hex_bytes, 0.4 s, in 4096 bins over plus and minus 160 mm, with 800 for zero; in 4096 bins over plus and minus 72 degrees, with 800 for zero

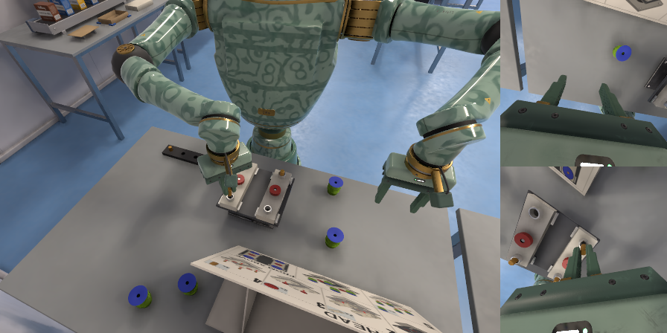R -67 518 375, -1 100 -1, -89 -1 -45, 11. L 314 488 309, 1 100 -1, -93 1 36, 62. Base. Camera 655, -2 76 65, 100 3 0

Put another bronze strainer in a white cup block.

7FA800875800800800FFF8008008008008008006ED800800800
